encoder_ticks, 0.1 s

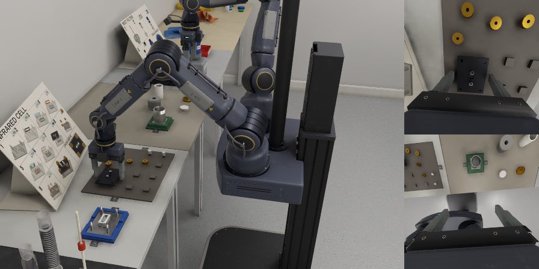R joints -26 -1 -1 105 -18 86 28, 329 -174 314, 0 0 -100, 0 -100 0, 110. L joints -5 47 -12 89 -16 44 99, 526 228 25, 0 0 -100, -100 -1 0, 82. Torso joints 481. Base. Camera -25 1389 900, 17 -85 -50, -98 -20 1
1753,2033,2040,3242,1841,3021,2367,110,1987,2583,1907,3059,1867,2554,3175,82,481,0,0,2048

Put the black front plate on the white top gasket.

1753,2033,2040,3242,1841,3021,2367,110,1988,2586,1906,3061,1867,2547,3175,82,481,0,0,2048
